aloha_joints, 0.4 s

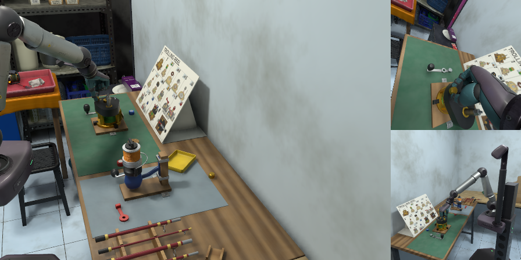R joints -26 20 32 104 4 23 -24, 323 439 129, 1 1 -100, 27 96 1, 5, tips 10 33 125, 19 61 127, 6 44 69, -10 41 63, -21 41 57. Torso joints 575. Base. Camera 639 -1054 794, 5 88 -48, 100 -5 3
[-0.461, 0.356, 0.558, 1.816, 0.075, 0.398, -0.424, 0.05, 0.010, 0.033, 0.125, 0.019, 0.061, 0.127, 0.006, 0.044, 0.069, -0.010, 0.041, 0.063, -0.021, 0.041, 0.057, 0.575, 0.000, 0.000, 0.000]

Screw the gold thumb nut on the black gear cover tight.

[-0.462, 0.355, 0.556, 1.817, 0.074, 0.399, -0.423, 0.06, 0.016, 0.030, 0.124, 0.015, 0.064, 0.127, 0.006, 0.044, 0.068, -0.010, 0.041, 0.062, -0.021, 0.041, 0.056, 0.575, 0.000, 0.000, 0.000]
